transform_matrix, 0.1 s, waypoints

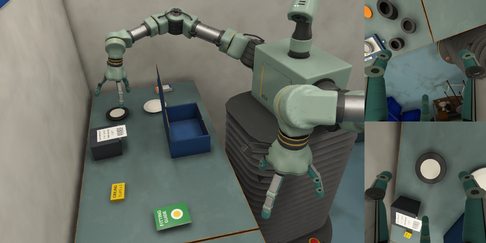R 596 -444 125, 20 -1 -98, -90 40 -18, 142, tips 0 -82 147, 71 41 147, -71 41 147. L 320 355 236, 0 0 -100, 0 -100 0, 142, tips 0 82 147, 71 -41 147, -71 -41 147. Base. Camera 669 717 796, -24 -76 -60, -93 35 -7
right matrix: -0.389 -0.900 0.196 0.596 -0.919 0.395 -0.007 -0.444 -0.071 -0.183 -0.981 0.125; gripper: 0.142; thumb: 0.000 -0.082 0.147; index: 0.071 0.041 0.147; middle: -0.071 0.041 0.147
left matrix: 1.000 0.001 -0.001 0.320 0.001 -1.000 -0.001 0.355 -0.001 0.001 -1.000 0.236; gripper: 0.142; thumb: 0.000 0.082 0.147; index: 0.071 -0.041 0.147; middle: -0.071 -0.041 0.147
base: 0.000 0.000 0.000

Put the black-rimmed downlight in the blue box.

right matrix: -0.467 -0.884 0.002 0.604 -0.884 0.467 -0.003 -0.476 0.002 -0.003 -1.000 0.057
